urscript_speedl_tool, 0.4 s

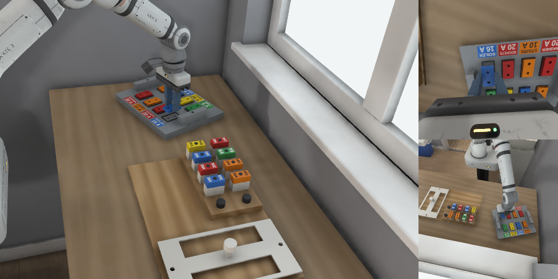R -62 708 1190, 0 100 -1, -64 0 77, 27. Camera 776, 4 57 82, 100 -7 0

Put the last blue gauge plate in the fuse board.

speedl(in_tool([-0.003, 0.003, 0.031, 0.00, 0.00, 0.00]), a=5)
rq_move(199)
